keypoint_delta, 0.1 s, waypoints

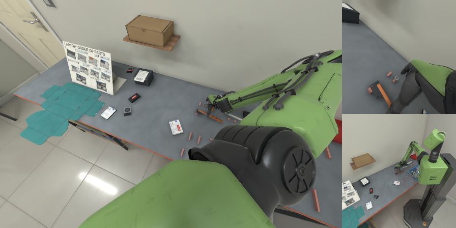R 240 633 431, -5 100 3, 10 -2 99, 71, tips 15 -12 123, 15 106 124, 6 43 74, -10 40 66. Base. Camera 690, 0 86 51, 100 0 0

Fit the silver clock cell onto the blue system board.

R501500499499501497500500506t500500500i500500500m500500500r500500500 B513500505
